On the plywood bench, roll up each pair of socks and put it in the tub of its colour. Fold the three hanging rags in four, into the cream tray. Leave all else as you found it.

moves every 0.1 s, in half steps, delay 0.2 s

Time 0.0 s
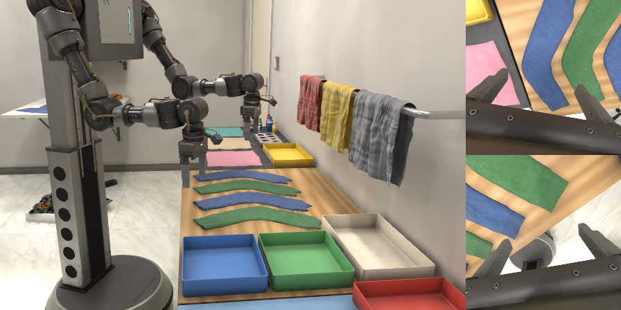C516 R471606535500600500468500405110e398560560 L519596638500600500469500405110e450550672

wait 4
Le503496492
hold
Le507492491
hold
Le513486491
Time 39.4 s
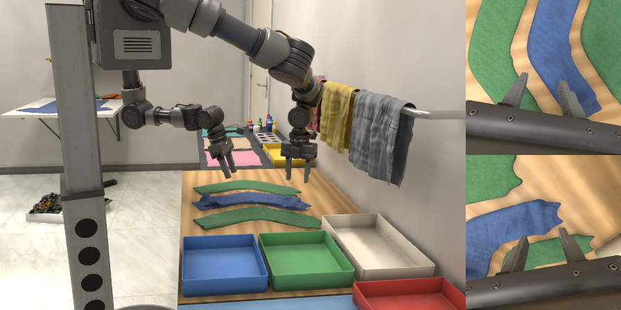C516 R554615560500600500589500455050e538515510 L502617585538592491478500403050e410570619

L532476563452446481500e479492552
L524472563449448485500e481492550
L518468562445450489500e479490550
L510464559442454492500e479488550
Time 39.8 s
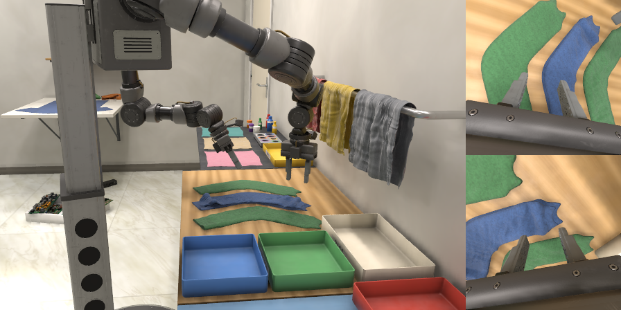C516 R554615560500600500589500455050e538515510 L508614595553583483508476403050e407569626

L503460557440458496500e479486550
L495458552438462500500e479484550
L487458549437464506500e479484548
L481458546439468510500e481484546
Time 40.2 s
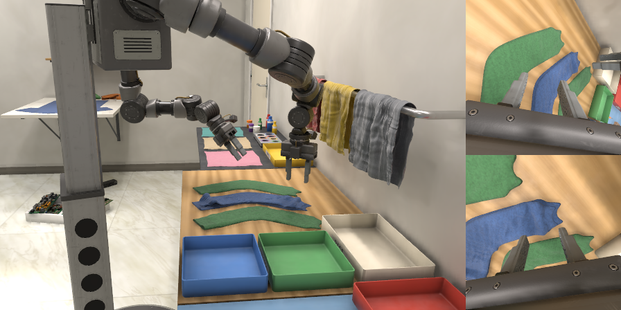C516 R554615560500600500589500455050e538515510 L509606608564571469535438429050e402566638

L476456542441472512500
L472456539444476515500
L471456533446480519500
L469458531450482521500
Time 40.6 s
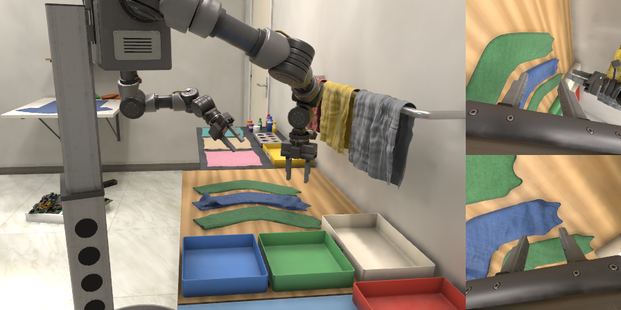C516 R554615560500600500589500455050e538515510 L505597616566561456551421466050e398563646

L469462529454486522500
L467466525458488520500
L470468523464490519500
L472472517470490519500
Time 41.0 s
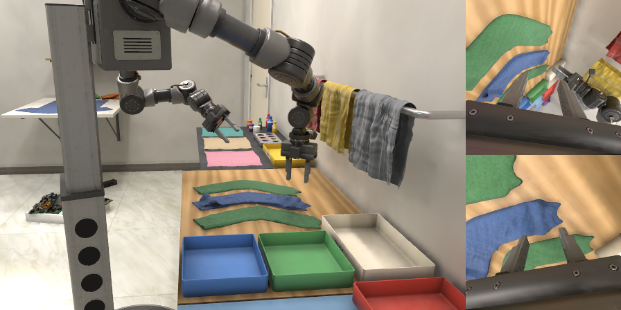C516 R554615560500600500589500455050e538515510 L499590622563554445564423496050e396559653

L477476514474492516500
L481480510481494512500e495494508
L485486507485498509500
L493490505491498505500
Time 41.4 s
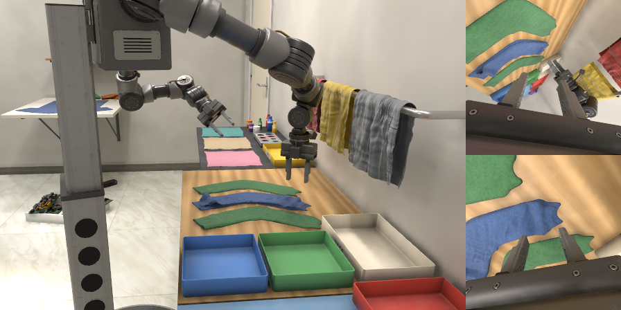C516 R554615560500600500589500455050e538515510 L494585625561551439571431513050e393557657

hold
hold
hold
R498500502
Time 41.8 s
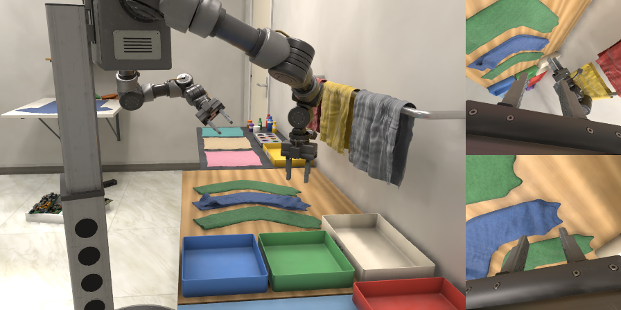C516 R554615560500600500589500455050e538515510 L493584626560550437573433517050e393557657

R491504507502496500500
R476514518506488499500
R457524532508478499500e484532496
R437534548512468499500e474550497
R418538562516462498500e464564501
